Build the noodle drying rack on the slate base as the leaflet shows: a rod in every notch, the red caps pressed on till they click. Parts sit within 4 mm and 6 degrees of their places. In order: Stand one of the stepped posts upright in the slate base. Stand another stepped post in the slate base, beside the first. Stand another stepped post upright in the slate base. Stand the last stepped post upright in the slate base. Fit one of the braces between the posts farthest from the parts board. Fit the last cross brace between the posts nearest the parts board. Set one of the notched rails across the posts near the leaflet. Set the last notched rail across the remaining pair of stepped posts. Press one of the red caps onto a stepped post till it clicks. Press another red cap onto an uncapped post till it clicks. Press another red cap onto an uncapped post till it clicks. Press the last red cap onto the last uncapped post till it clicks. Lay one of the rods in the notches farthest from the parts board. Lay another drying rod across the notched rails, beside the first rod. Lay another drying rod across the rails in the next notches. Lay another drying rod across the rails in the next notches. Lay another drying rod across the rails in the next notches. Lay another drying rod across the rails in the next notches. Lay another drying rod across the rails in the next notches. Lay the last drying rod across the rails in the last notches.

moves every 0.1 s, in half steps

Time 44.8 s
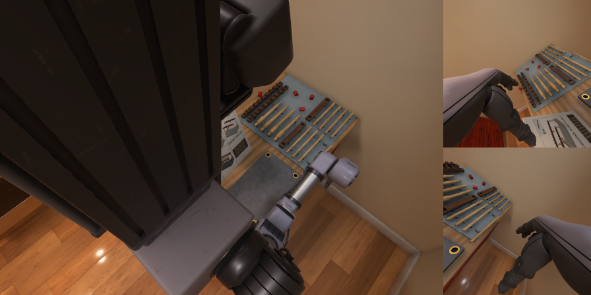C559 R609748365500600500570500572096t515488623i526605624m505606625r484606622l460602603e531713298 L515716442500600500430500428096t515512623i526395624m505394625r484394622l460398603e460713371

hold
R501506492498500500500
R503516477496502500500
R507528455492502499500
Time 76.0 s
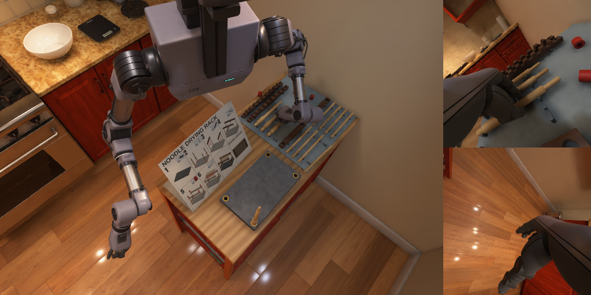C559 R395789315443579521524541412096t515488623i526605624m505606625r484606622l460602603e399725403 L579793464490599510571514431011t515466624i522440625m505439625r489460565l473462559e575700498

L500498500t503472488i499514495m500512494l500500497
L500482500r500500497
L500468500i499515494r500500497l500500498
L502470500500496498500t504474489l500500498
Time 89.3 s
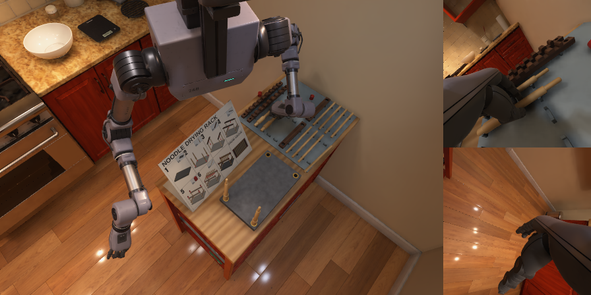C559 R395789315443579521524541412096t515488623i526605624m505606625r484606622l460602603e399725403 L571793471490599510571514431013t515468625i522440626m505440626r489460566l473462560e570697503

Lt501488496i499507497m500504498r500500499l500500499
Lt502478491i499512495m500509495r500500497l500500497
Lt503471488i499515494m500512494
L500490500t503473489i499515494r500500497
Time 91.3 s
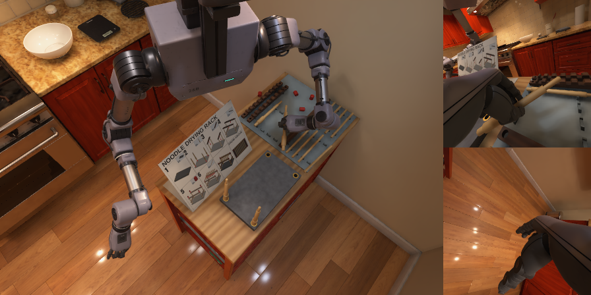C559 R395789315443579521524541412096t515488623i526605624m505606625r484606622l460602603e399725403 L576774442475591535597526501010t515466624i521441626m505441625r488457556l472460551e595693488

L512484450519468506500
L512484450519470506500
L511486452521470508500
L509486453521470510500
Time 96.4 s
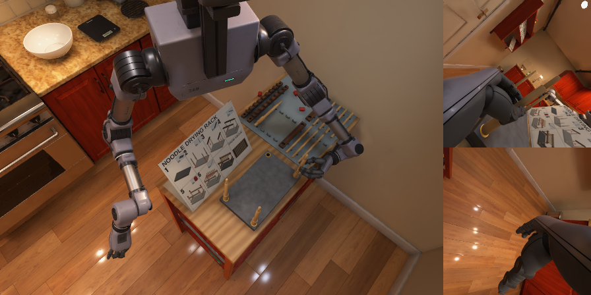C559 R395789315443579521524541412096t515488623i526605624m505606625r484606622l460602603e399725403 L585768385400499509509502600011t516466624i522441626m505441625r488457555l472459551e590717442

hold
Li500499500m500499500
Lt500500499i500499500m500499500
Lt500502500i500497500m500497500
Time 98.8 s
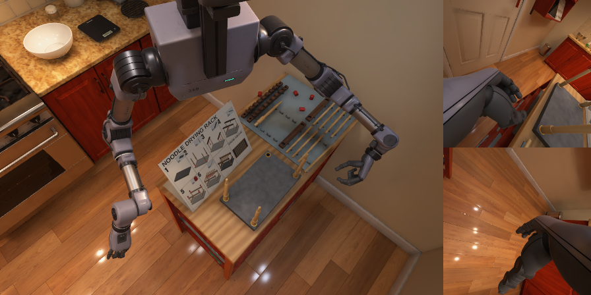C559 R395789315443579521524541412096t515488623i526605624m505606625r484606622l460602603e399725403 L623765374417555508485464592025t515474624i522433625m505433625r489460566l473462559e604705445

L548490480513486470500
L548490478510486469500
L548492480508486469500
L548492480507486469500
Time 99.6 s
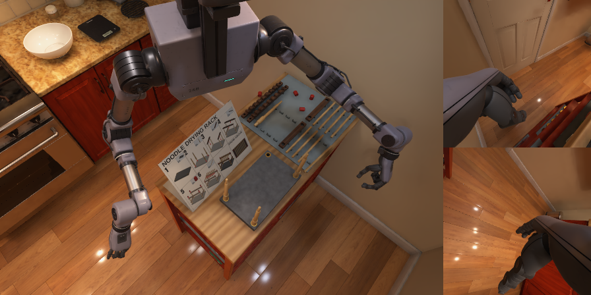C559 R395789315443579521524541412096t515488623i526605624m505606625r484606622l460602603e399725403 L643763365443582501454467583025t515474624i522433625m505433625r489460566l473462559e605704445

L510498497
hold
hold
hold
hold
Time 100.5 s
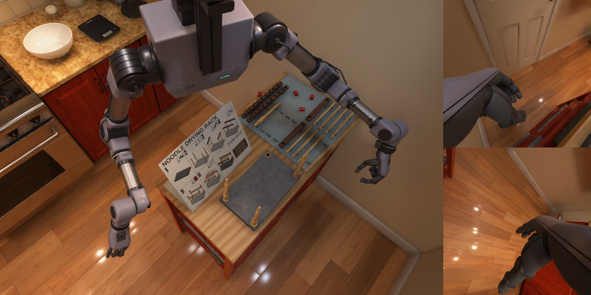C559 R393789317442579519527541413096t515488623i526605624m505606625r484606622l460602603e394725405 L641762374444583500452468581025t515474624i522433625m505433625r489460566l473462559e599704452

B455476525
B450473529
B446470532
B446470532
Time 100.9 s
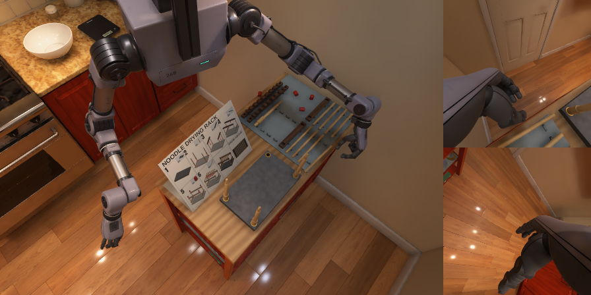C559 R384789326440579514534541415096t515488623i526605624m505606625r484606622l460602603e378725413 L626763404445583495445468577025t515474624i522433625m505433625r489460566l473462559e577704477

B447471531
B451473529
B457477525
B466482520
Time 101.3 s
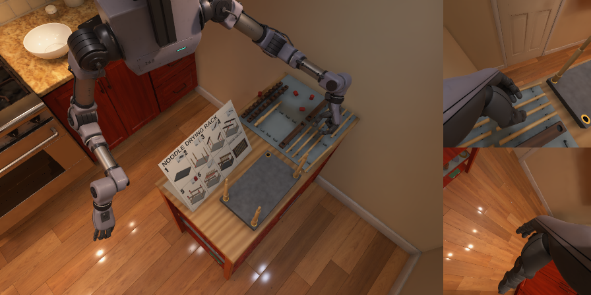C559 R375789333439579509541541418096t515488623i526605624m505606625r484606622l460602603e360725420 L610763430445583490439468572025t515474624i522433625m505433625r489460566l473462559e554704501

B475487515
B485492509
hold
hold
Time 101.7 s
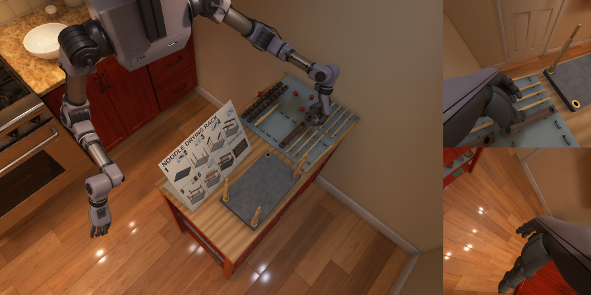C559 R371789336439579507544541420096t515488623i526605624m505606625r484606622l460602603e354725421 L601763442446583488436468570025t515474624i522433625m505433625r489460566l473462559e545704509

hold
hold
hold
hold
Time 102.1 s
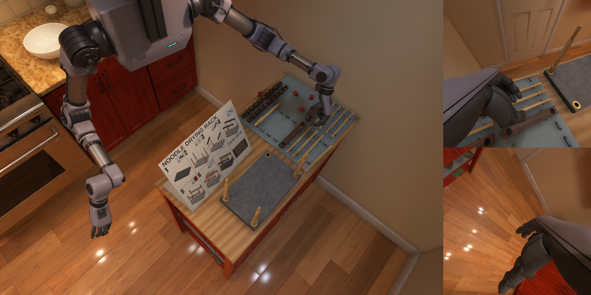C559 R371789335439579507544541420096t515488623i526605624m505606625r484606622l460602603e354725421 L602763441446583488436468570025t515474624i522433625m505433625r489460566l473462559e545704509

L491502509504500496500
L478506521505502489500
L460514539508502485500t501494499i500502499m500502499r500500499l500500499
L444522553512502481500t500499500i500501500m500501500r500501500l500500501
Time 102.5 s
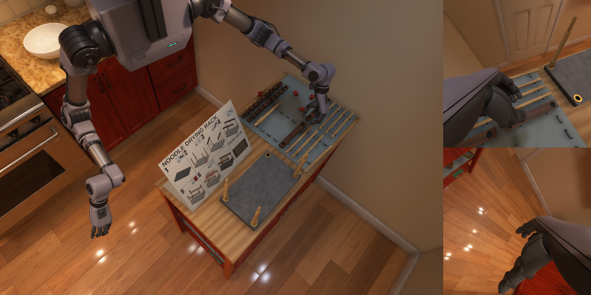C559 R371789335439579507544541420096t515488623i526605624m505606625r484606622l460602603e354725421 L599764445450586491435469569025t515474624i522433625m505433625r489460566l473462559e542703518

L433528562513504476500t500498500r500501500l500500501
L431530562513504476500t500493498i500504499m500503499r500500499l500500499
L430532560513504476500t500501501i500500501m500500501r500499500l500500499
L428534561511504477500t500499500i500501500m500501500
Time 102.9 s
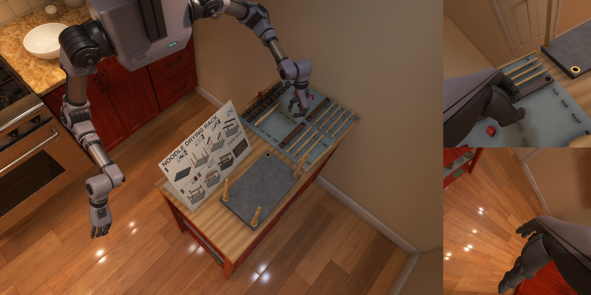C559 R371789335439579507544541420096t515488623i526605624m505606625r484606622l460602603e354725421 L585770459467594502431474568017t515468623i522436624m505436624r489460565l473462559e535695539

L426534561509504477500t501495499i500502500m500503500r500499498l500500499
L430534560510504479500t500502500i500499500m500500501r500500501l500500501
L438532553508504483500t500503501i500499501m500499501
L450528542505502489500i500498501
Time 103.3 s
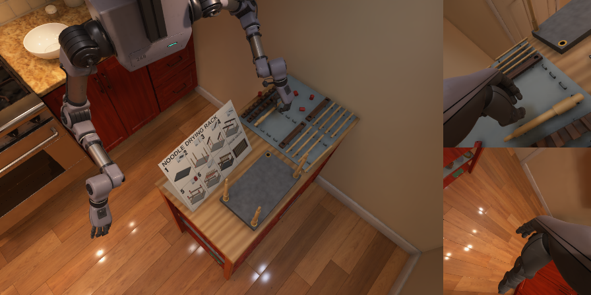C559 R371789335439579507544541420096t515488623i526605624m505606625r484606622l460602603e354725421 L569778474485598511429482568019t515469624i522435625m505436626r489460566l473462559e523693551

L467524530503502494500m500499500
L480522520
L489524511
L496524504
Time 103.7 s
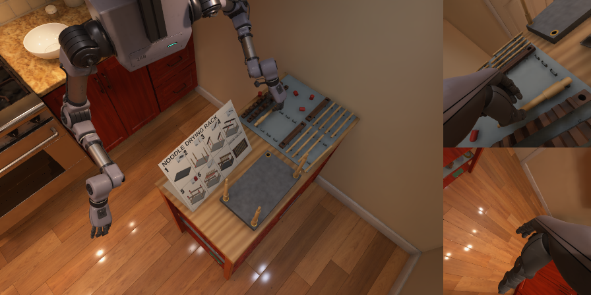C559 R371789335439579507544541420096t515488623i526605624m505606625r484606622l460602603e354725421 L564783478488599512429483569022t515472625i522435626m505435626r489460566l473462560e515696553

L500516500
hold
hold
hold
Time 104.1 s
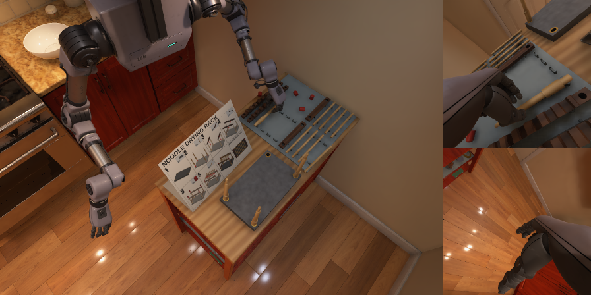C559 R371789335439579507544541420096t515488623i526605624m505606625r484606622l460602603e354725421 L564785478488599512429483569022t515472625i522435626m505435626r489460566l473462560e513698552

L500514500
L502530500
L500536500500498502500
L500530500
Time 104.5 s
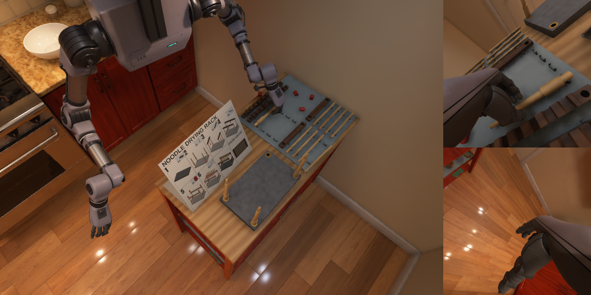C559 R371789335439579507544541420096t515488623i526605624m505606625r484606622l460602603e354725421 L564791478487598512429482568022t515472625i522435626m505435626r489460566l473462560e510703549

L500516500
hold
L500500500
hold
Lt500497500i500503500m500502500
Lt500494500i499507500m500506500
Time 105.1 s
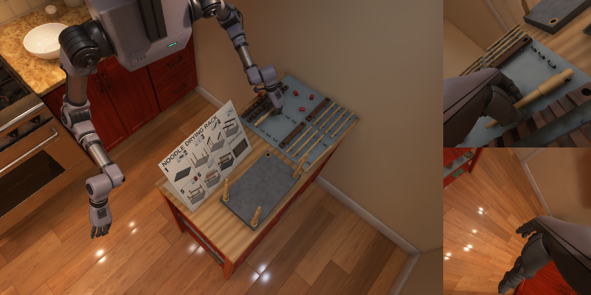C559 R371789335439579507544541420096t515488623i526605624m505606625r484606622l460602603e354725421 L564793478487598512429482568022t515472625i522435626m505435626r489460566l473462560e508705548

Lt500494500
Lt500494500i499507500m500506500
Lt500498499i500504499m500502499
Lt501488496i499508497m500506497r500500498l500500499
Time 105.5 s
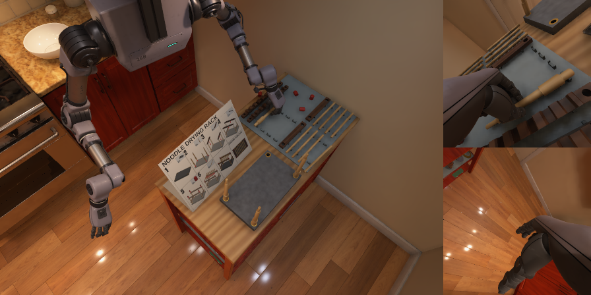C559 R371789335439579507544541420096t515488623i526605624m505606625r484606622l460602603e354725421 L564793478487598512429482568013t515467625i522440627m505440626r489460566l473462560e508705548

Lt502478491i499513495m500511494r500500497l500500497
Lt503471487i499516493m500514493
L500498500t503472488r500500497
L500482500i499517493m500514493r500500497l500500498
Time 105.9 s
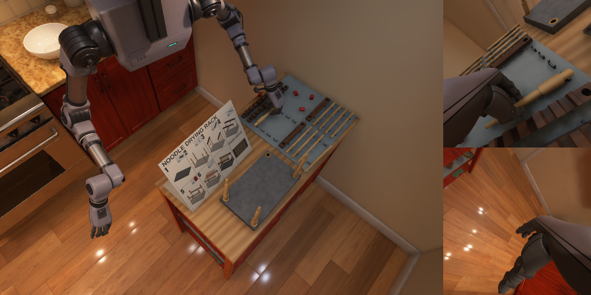C559 R371789335439579507544541420096t515488623i526605624m505606625r484606622l460602603e354725421 L564793478487598512429482568010t515465624i522441626m505440625r489460563l473462557e508705548

L500466500t504473489l500500498
L500462496r500500497l500500498
L499466488l500500498
L498474484498496502500
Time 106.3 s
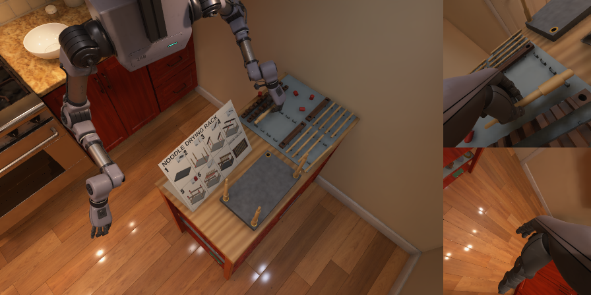C559 R371789335439579507544541420096t515488623i526605624m505606625r484606622l460602603e354725421 L563785477487598512429482568010t515465624i522441626m505440625r489460560l473462554e513699551

L498482484499490506500r500499497l500499498
L500484484497482512500
L500484482498474516500
L502484482498472518500r500499499l500499498
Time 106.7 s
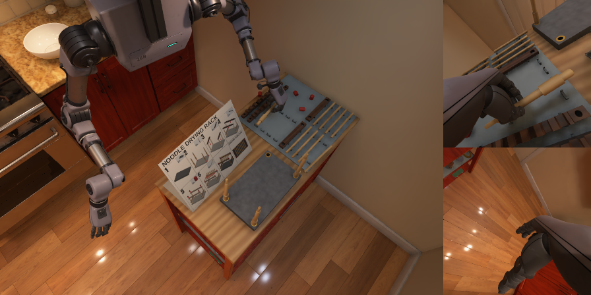C559 R371789335439579507544541420096t515488623i526605624m505606625r484606622l460602603e354725421 L563781473478597508422477558010t515465624i522441626m505440625r488459557l473461553e516699550

L500486482496470521500
L502484482496470521500
L500484482498470520500
L502486482500470520500
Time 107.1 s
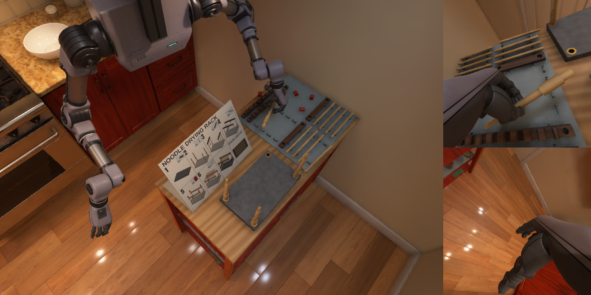C559 R371789335439579507544541420096t515488623i526605624m505606625r484606622l460602603e354725421 L562778469462593499415466540010t515465624i522441626m505440625r488458556l472461551e521698548

L502488482501470522500
L502486482499470522500
L502486482501472522500
L502488484503472524500
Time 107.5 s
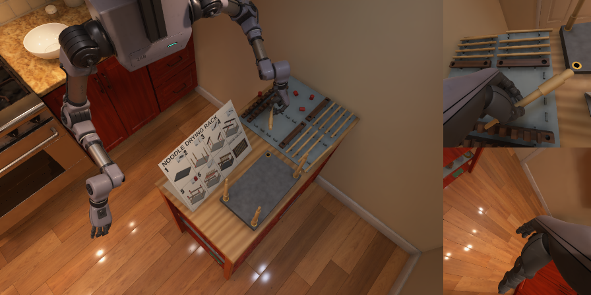C559 R371789335439579507544541420096t515488623i526605624m505606625r484606622l460602603e354725421 L562775465449585489415451521010t515465624i522441626m505440625r488458556l472461551e526698545

L500488482503472524500
L502488482503472522500
L502490482503472524500
L502490482505472524500
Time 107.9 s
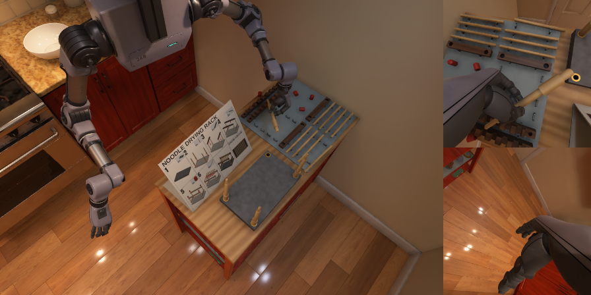C559 R371789335439579507544541420096t515488623i526605624m505606625r484606622l460602603e354725421 L562772460437575478423436501010t515465624i522441626m505440625r488458556l472461551e530699540

L502488482505474524500
L500490482505474524500
L500490482507474523500
L500490480507472523500
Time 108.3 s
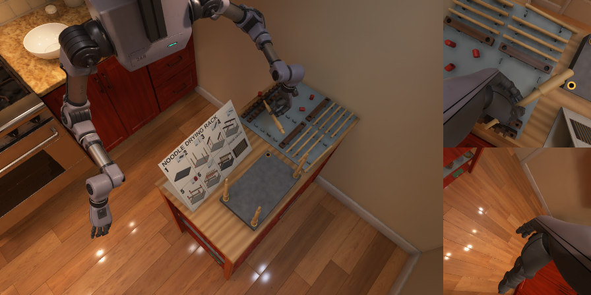C559 R371789335439579507544541420096t515488623i526605624m505606625r484606622l460602603e354725421 L562769456431564467437424484010t515465624i522441626m505440625r488458556l472461551e532702535

L500490480507472523500
L500492482507474523500
L500492482507474523500
L500492482509472523500
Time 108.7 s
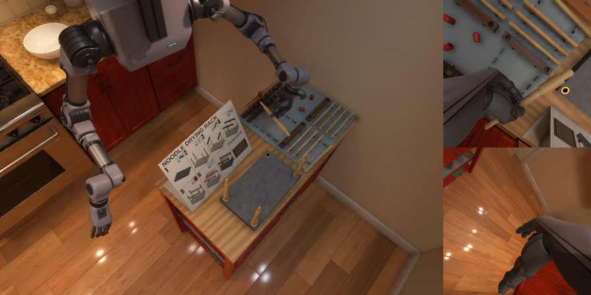C559 R371789335439579507544541420096t515488623i526605624m505606625r484606622l460602603e354725421 L561767452428555457454416470010t515465624i522441626m505440625r488458556l472461551e534704530

L500490482509472523500
L498492480507474523500
L498492482507474523500
L498492482509474523500
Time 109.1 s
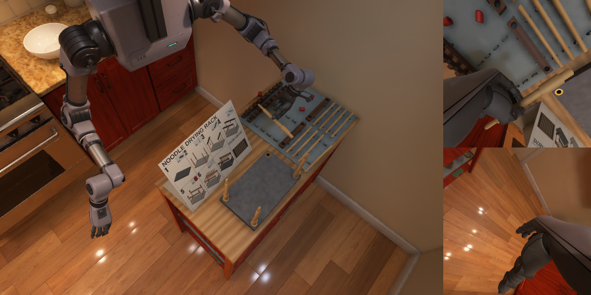C559 R371789335439579507544541420096t515488623i526605624m505606625r484606622l460602603e354725421 L561765447430545444478412458010t515465624i522441626m505441625r488458556l472461551e535706525

L498492482509474523500
L498492480507474523500
L498494480507474525500
L496494480507474525500
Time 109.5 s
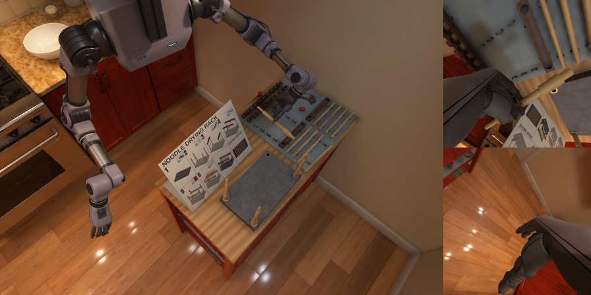C559 R371789335439579507544541420096t515488623i526605624m505606625r484606622l460602603e354725421 L561763442436535432507414449010t515465624i522441626m505441625r488458556l472461551e536707521

L496492480507474523500
L496492480507474523500
L496494480507474523500t505473488m500513494r500499499l500499500
L496494478507474525500
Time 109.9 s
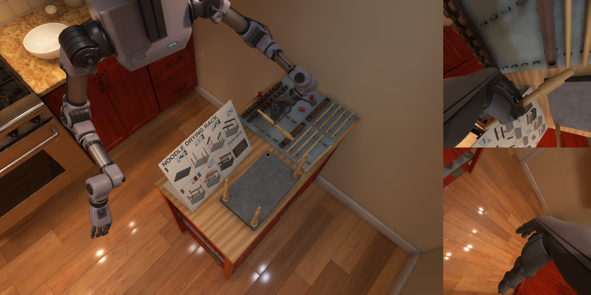C559 R371789335439579507544541420096t515488623i526605624m505606625r484606622l460602603e354725421 L560761437445528421533420449010t515465624i522441626m505441625r488458556l472461551e537708519

L496494478505474528500
L496494478503476528500
L494494479503476528500
L494494479503476528500
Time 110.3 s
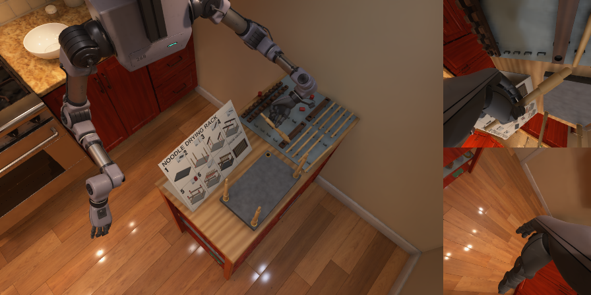C559 R371789335439579507544541420096t515488623i526605624m505606625r484606622l460602603e354725421 L559759432456521413558432455010t516465624i522440626m505441625r488457556l472460551e537709517

L493494477503478528500
L495494476503480530500
L493494477502480532500
L491496477501482530500
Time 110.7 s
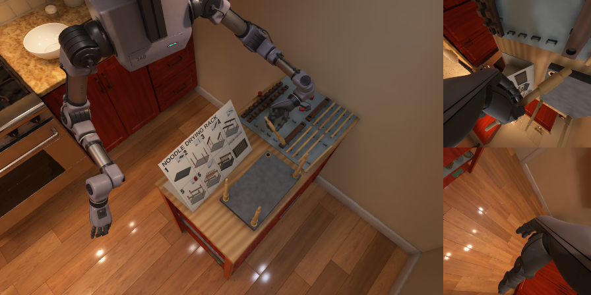C559 R371789335439579507544541420096t515488623i526605624m505606625r484606622l460602603e354725421 L558758426467514407578449465010t516465624i522440626m505441625r488457556l472460551e536710515

L493496477502484532500
L493494475500486532500
L493496475500488534500
L493498477500492534500
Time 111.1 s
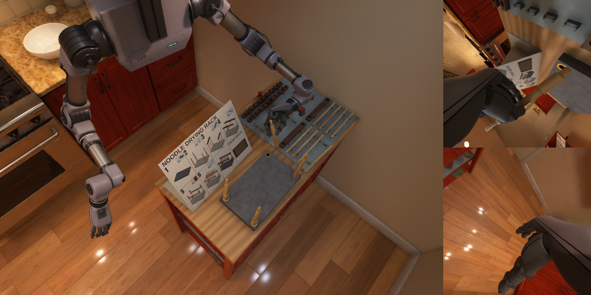C559 R371789335439579507544541420096t515488623i526605624m505606625r484606622l460602603e354725421 L557757420475508403592471474010t516465624i522440626m505441625r488457556l472460551e535713510

L493498477500494534500
L493498477500496534500
L494500481499498530500
L497506488498498520500
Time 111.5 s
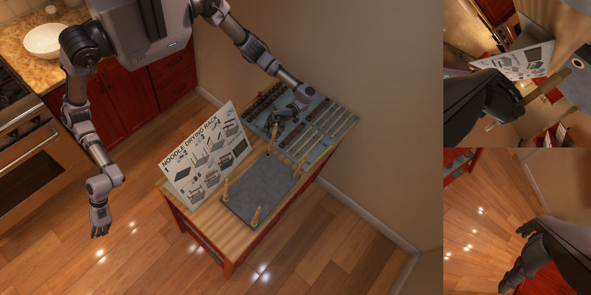C559 R371789335439579507544541420096t515488623i526605624m505606625r484606622l460602603e354725421 L555756416477502403597496477010t516465624i522441626m505441625r488457556l472460551e535715502

L497510494499500510500
L500516496500500504500t503473488
L502520498
L500514500
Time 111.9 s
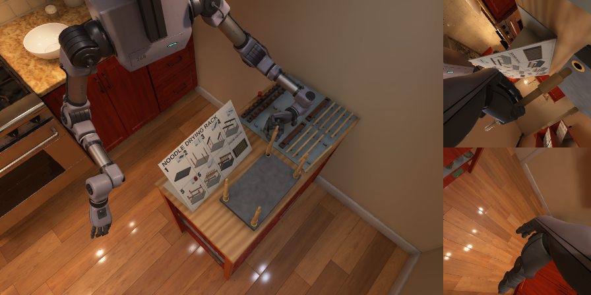C559 R371789335439579507544541420096t515488623i526605624m505606625r484606622l460602603e354725421 L555759415478500403597501478010t516465624i522441626m505441625r488457556l472460551e535716497

hold
L500502500
hold
hold
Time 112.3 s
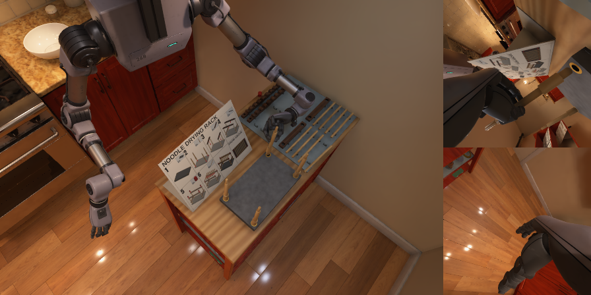C559 R371789335439579507544541420096t515488623i526605624m505606625r484606622l460602603e354725421 L555760415478500403597500478010t515465624i522441626m505441625r488457556l472460551e535716496

L504504502
L508508503
L506508501
L502508500
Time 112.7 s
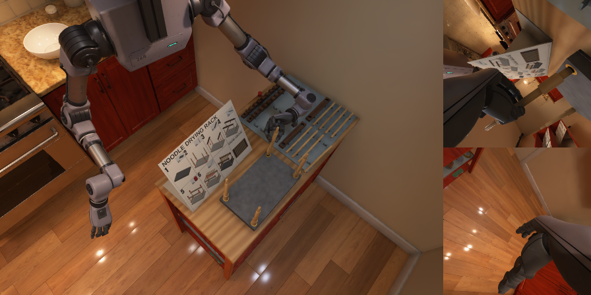C559 R371789335439579507544541420096t515488623i526605624m505606625r484606622l460602603e354725421 L556762415478500403597500478010t515465624i522441626m505441625r488457556l472460551e535716494

L500508500
L500510500
hold
hold
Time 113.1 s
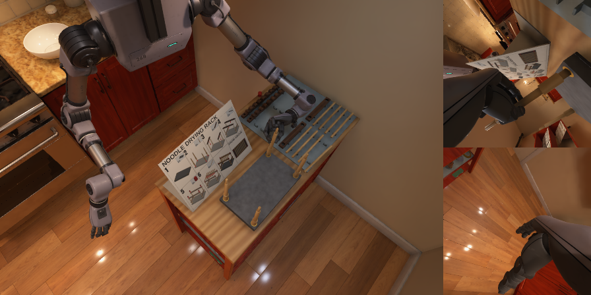C559 R371789335439579507544541420096t515488623i526605624m505606625r484606622l460602603e354725421 L556763415478500403597500478010t515465624i522441626m505441625r488457556l472460551e535716492

hold
hold
L502512500
L502522498
L500522498
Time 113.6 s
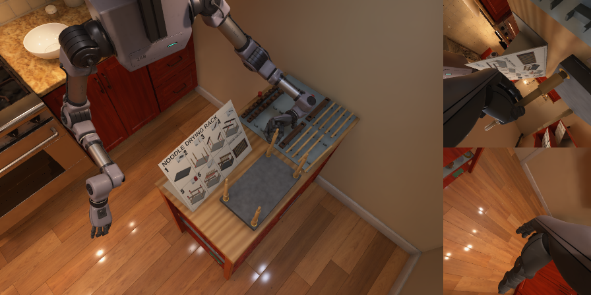C559 R371789335439579507544541420096t515488623i526605624m505606625r484606622l460602603e354725421 L557766415478500403597500478010t515465624i522441626m505441625r488457556l472460551e536715489

L500518500
L500510500
hold
hold
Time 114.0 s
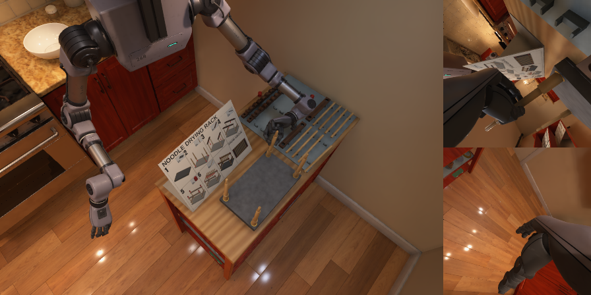C559 R371789335439579507544541420096t515488623i526605624m505606625r484606622l460602603e354725421 L557768415478500403597500478010t515465624i522440626m505441625r488457556l472460551e537715486

hold
Lt502480492i499513495m500510496
Lt501493498i500505499m500503499
Lt500501500i500499500m500499500
hold
Li500499500m500499500
Lt500500499i500499500
Lt500502500i500497500m500497500
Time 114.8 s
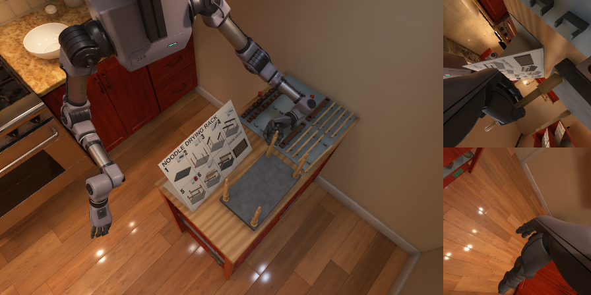C559 R371789335439579507544541420096t515488623i526605624m505606625r484606622l460602603e354725421 L556768415478500403597500478014t515468624i522438626m505439626r488457556l472460551e537715486

Lt500507500i501493499m500493499r500501503l500501502
Lt500510500i501491499m500490499r500502506l500501504
Lm500493500r500502507l500501504
Lt500504500r500502506l500501505
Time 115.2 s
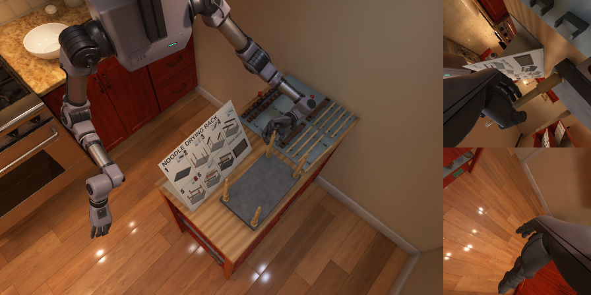C559 R371789335439579507544541420096t515488623i526605624m505606625r484606622l460602603e354725421 L556768415478500403597500478029t515475624i522431625m505431625r488459560l473461553e537715486

Li500499500r500501505l500501504
L500500504l500501504
L504500518
L507500529
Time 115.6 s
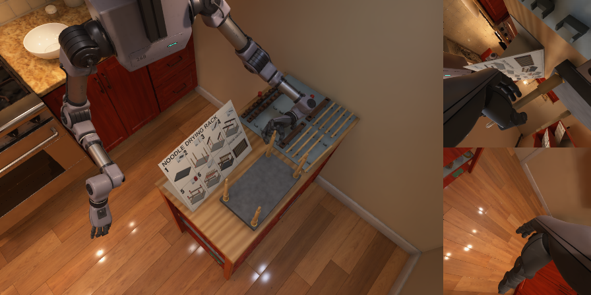C559 R371789335439579507544541420096t515488623i526605624m505606625r484606622l460602603e354725421 L557768416478500403597500478033t515477624i523429625m505429625r489460566l473462559e537715487

L507500525499500494500
L506500513498500486500
L505502509499502476500
L507502509498504468500
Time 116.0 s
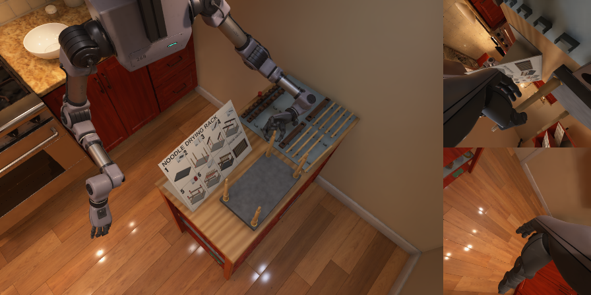C559 R371789335439579507544541420096t515488623i526605624m505606625r484606622l460602603e354725421 L558768420477502403597490477033t515477624i523429625m505429625r489460566l473462559e536715494

L507500509496504464500
L507502509496504464500
L509504509496506464500
L511504509496508464500
